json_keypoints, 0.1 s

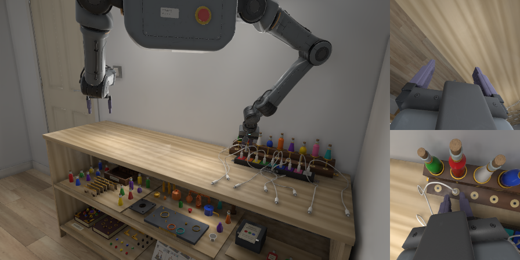R 269 -406 71, 45 -18 -87, -39 -92 -1, 23. L 544 347 206, 0 0 -100, 0 -100 0, 94. Base. Camera -800 120 479, 94 -22 -28, -21 -98 3
{"right": {"points": [215.2, -384.5, 176.5, 277.7, -385.7, 71.8, 260.9, -425.8, 71.2]}, "left": {"points": [544.0, 347.2, 326.0, 544.0, 290.2, 206.0, 544.0, 404.2, 206.0]}, "base": [0.0, 0.0, 0.000]}

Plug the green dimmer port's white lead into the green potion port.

{"right": {"points": [209.6, -389.9, 218.9, 255.4, -383.3, 106.1, 238.2, -423.3, 105.1]}, "left": {"points": [544.1, 347.2, 326.0, 544.1, 290.3, 206.0, 544.1, 404.3, 206.0]}}
